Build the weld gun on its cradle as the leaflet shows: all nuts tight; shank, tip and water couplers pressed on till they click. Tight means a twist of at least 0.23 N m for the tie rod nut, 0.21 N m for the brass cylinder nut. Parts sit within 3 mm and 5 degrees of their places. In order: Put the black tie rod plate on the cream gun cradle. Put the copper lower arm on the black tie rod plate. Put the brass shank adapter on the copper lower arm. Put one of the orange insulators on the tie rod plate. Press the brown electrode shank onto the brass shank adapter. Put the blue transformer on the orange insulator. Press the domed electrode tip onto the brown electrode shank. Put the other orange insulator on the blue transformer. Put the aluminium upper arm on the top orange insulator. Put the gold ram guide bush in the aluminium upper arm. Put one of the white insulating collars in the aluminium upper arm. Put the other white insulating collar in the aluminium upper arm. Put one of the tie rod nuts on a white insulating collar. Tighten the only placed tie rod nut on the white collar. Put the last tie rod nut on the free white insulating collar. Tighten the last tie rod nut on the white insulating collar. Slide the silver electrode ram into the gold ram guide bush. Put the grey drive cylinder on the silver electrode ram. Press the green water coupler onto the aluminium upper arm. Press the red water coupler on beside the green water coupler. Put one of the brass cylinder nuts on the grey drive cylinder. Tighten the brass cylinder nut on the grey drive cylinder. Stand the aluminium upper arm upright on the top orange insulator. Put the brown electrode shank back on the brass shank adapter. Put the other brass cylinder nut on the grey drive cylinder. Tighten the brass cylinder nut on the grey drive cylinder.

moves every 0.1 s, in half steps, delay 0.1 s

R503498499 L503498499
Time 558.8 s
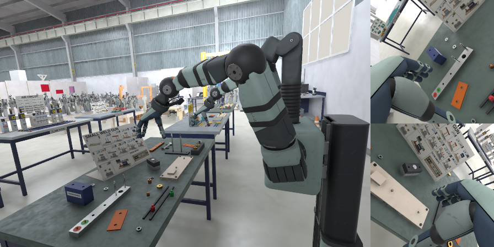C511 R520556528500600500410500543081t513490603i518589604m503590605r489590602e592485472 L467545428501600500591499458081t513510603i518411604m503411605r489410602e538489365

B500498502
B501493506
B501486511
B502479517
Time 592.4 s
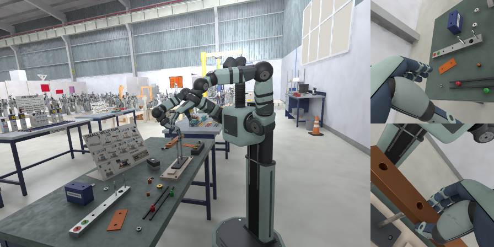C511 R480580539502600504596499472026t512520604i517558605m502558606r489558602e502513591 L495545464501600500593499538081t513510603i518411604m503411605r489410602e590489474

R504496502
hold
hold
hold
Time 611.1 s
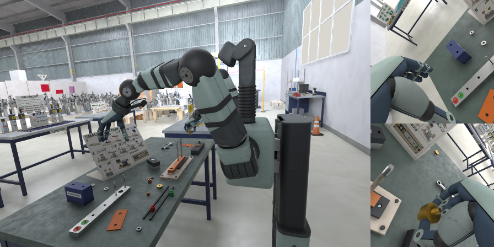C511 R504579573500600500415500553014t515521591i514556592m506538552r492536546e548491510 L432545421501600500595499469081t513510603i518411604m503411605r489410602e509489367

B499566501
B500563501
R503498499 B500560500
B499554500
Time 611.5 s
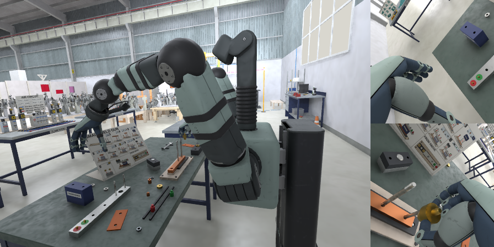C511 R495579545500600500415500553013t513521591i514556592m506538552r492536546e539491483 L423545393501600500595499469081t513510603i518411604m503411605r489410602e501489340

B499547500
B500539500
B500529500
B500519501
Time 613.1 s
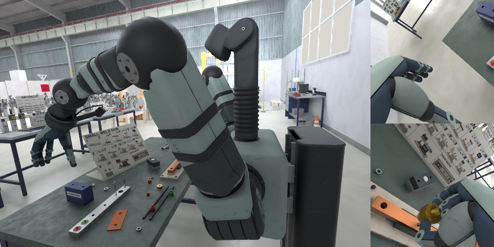C511 R486582521500600500415500553013t513521591i514556592m506538552r492536546e530492459 L415545369501600500595499469081t513510603i518411604m503411605r489410602e493489315

R462588487
R466586487
R472578490
R482560491
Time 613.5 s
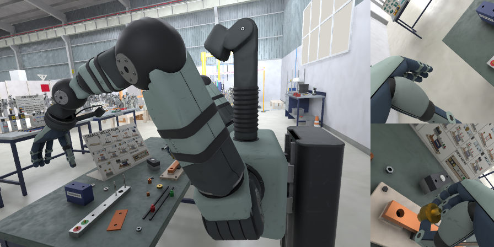C511 R478601518500600500416500554013t513521591i514556592m506538552r492536546e519501465 L415545369501600500595499469081t513510603i518411604m503411605r489410602e493489315

R492542494500502500500
R497520496
hold
R501498498
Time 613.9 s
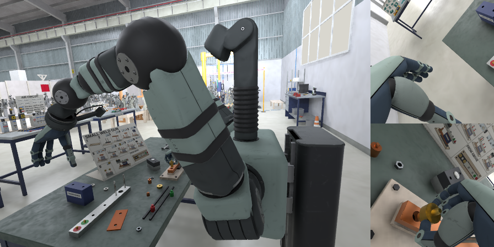C511 R475611518500600500416501555013t513521591i514556592m506538552r492536546e514507469 L415545369501600500595499469081t513510603i518411604m503411605r489410602e493489315

hold
R501498498499500502500
R501502498492500503500
R501506498487500504500
R501508498
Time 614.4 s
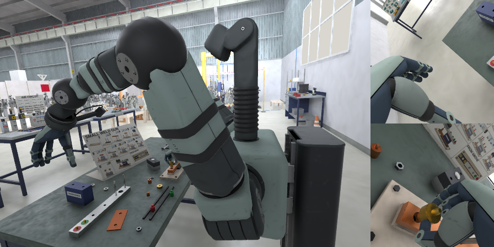C511 R474612517499600497416501555013t513521591i514556592m506538552r492536546e515508470 L415545369501600500595499469081t513510603i518411604m503411605r489410602e493489315

R501508498497498501500
R502508496
R502506496500500500500t502509497
R502504496
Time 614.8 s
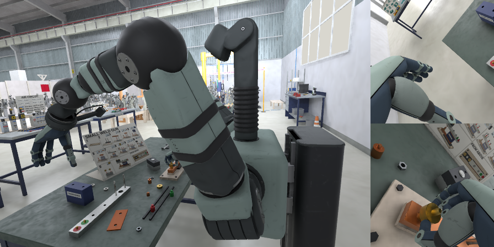C511 R474614517498600493416502554013t513521591i514556592m506538552r492536546e515509473 L415545369501600500595499469081t513510603i518411604m503411605r489410602e493489315

hold
hold
hold
R504506497499500502500
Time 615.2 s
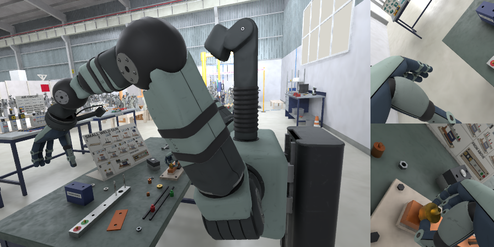C511 R474615517498600493416502554014t514521591i514556592m506538552r492536546e515510473 L415545369501600500595499469081t513510603i518411604m503411605r489410602e493489315

R503516499498500504500
R503512499
hold
hold
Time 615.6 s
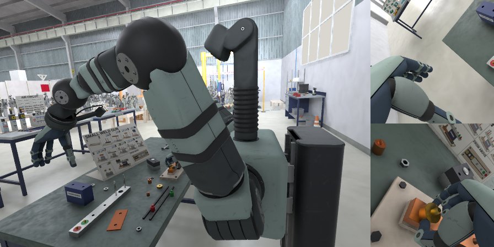C511 R474618518497600492416502554014t514521591i514556592m506538552r492536546e515512475 L415545369501600500595499469081t513510603i518411604m503411605r489410602e493489315

hold
hold
Rt500505499i501494498
R502498496500502500500t499500500i500499500
Rt500499500i500501500
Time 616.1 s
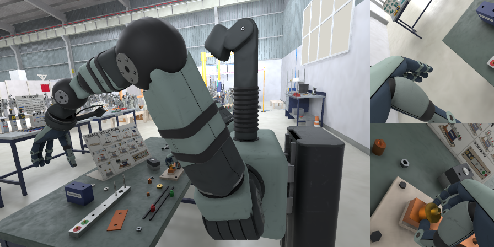C511 R474618518497600492416502554014t514521591i514556592m506538552r492536546e515512475 L415545369501600500595499469081t513510603i518411604m503411605r489410602e493489315

R501498498
Rt500499500i500501500
R501494498i500499500
R501472498t500496500i500503500
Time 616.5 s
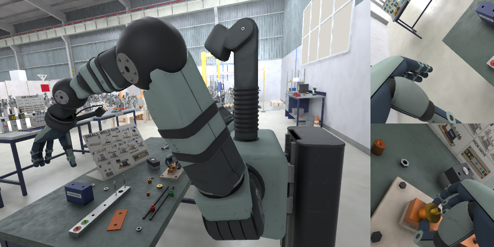C511 R474617517497600492416502555016t514519591i514558592m506538552r492536546e515512475 L415545369501600500595499469081t513510603i518411604m503411605r489410602e493489315

R502452496500498500500t499492499i499508499m500499503r500499503
R500452491t499490500i499511499m500500505r500499504
R495462484502496501500t499490502i499511501m500500505r500499504
R490476472502494501500t499492506i499510506m500500505r500499505
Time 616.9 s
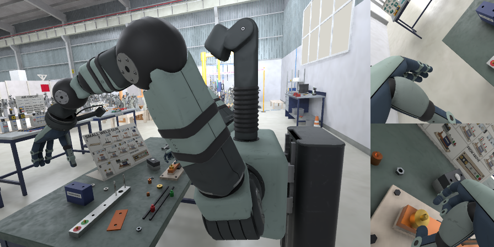C511 R474609516497600492416501554029t513510591i513567592m506537556r492535550e517507472 L415545369501600500595499469081t513510603i518411604m503411605r489410602e493489315

R483488460500492500500t500496504i500506505m500499504r500499505
R470498435503488499500t500498503m500499504
R460506412503484499500
R455510400502482501500
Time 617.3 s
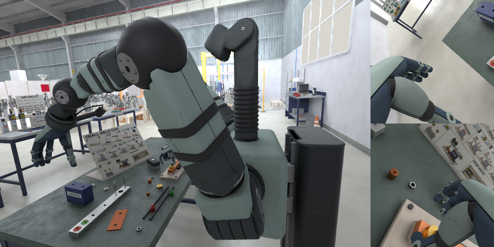C511 R468607505497600494412501547039t513504596i513575597m506536561r492534555e516503466 L415545369501600500595499469081t513510603i518411604m503411605r489410602e493489315

R455510400502482501500
R457512401503482499500
R456512403504482500500
R456512403502482501500
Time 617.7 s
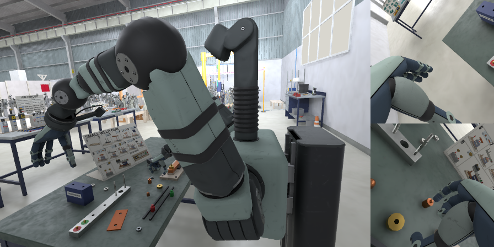C511 R458610484498600495406500535039t513504597i513575597m506536562r492534555e508503454 L415545369501600500595499469081t513510603i518411604m503411605r489410602e493489315

R456512403502482501500e466512435
R456512403502482501500
R456512403503482499500
R456512403503482499500e484512465
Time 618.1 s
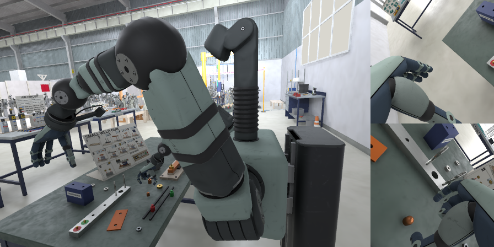C511 R447613463499600497402499522039t513504597i513575597m506536562r492534555e501505440 L415545369501600500595499469081t513510603i518411604m503411605r489410602e493489315

R456512403502482501500e490510488
R457510406502482501500e488512496
R456510403503482499500e483518489
R454512402503482499500e479526493
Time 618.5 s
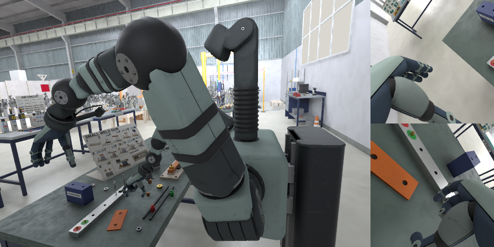C511 R437616441499600498400500508039t513504597i513575597m506536562r492534555e498507435 L415545369501600500595499469081t513510603i518411604m503411605r489410602e493489315

R457514406502482501500e475532501
R463514420502484501500e476532499
R473512439502488501500e479530501
R488506467e487520504
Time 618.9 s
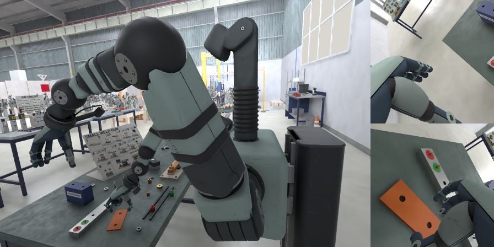C511 R427619422500600500400500496039t513504597i513575597m506536562r492534555e494513433 L415545368501600500595499469081t513510603i518411604m503411605r489410602e493489315

hold
R502500501
hold
R502502501
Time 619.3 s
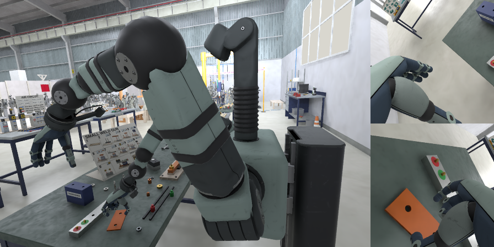C511 R426620420500600500400500495039t513504597i513575597m506536562r492534555e492515434 L415545368501600500595499469081t513510603i518411604m503411605r489410602e493489315

R498514504
R497528505
R500528504
R501520503498502499500
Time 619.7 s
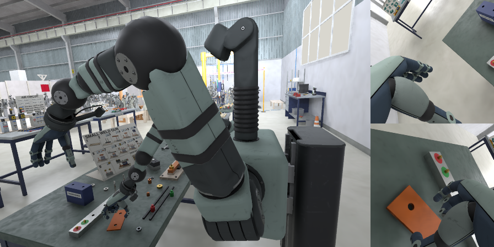C511 R425624420500600500400500494039t513504597i513575597m506536562r492534555e491518434 L415545368501600500595499469081t513510603i518411604m503411605r489410602e493489315

R502514501
R502512501
R503508499
hold
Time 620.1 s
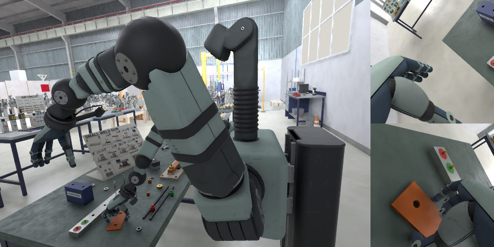C511 R425627420500600500400500495039t513504597i513575597m506536562r492534555e489521434 L415545368501600500595499469081t513510603i518411604m503411605r489410602e493489315

R504502502
hold
Rt500502498i499498498
Rt500505494i500495494
R502502501i500495495
R502502501t500504497i500495497
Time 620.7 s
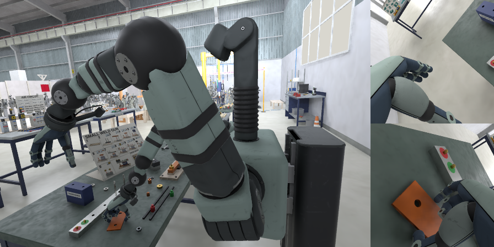C511 R425628420500600500400500495033t513508593i513571593m506536562r492534555e489521434 L415545368501600500595499469081t513510603i518411604m503411605r489410602e493489315

Rt500505499i500495500
R503500499i500501500
R503502499t500503500i500496499
Rm500500498r500500498
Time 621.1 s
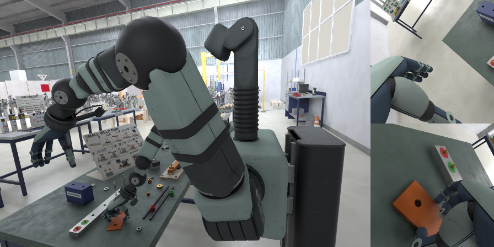C511 R425628420500600500400500495029t513511591i513569592m506536562r492534555e489522434 L415545368501600500595499469081t513510603i518411604m503411605r489410602e493489315

Rt501504499i501494499
Ri501494499m500500497r500500498
Rr500501498
Rt500505499i501493499m500500498
hold
R502500501t500507499i501491499m500500498r500500498
R502492501
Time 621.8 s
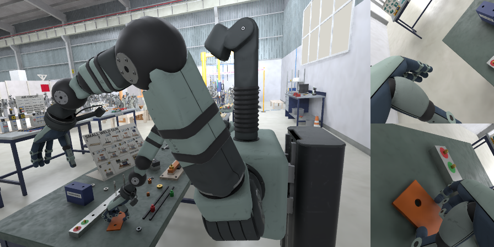C511 R425628420500600500400500495029t513511591i513569591m506536558r492535552e488522434 L415545368501600500595499469081t513510603i518411604m503411605r489410602e493489315

R504480502t500508499i501490498m500500498
R504466505t500509498i501489497m500500498r500501498
R506458510
R512456524t500511497i502488496m500501498
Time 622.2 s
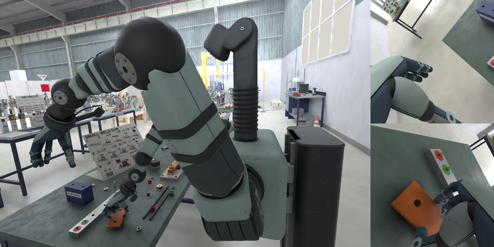C511 R425623421500600500400500495029t513511592i513569592m506537556r492535549e490519435 L415545368501600500595499469081t513510603i518411604m503411605r489410602e493489315

R519460541500502500500
R527462566500506500500t500511497i502487496m500501498r499501499
R535462585500508500500
R540460593500508500500
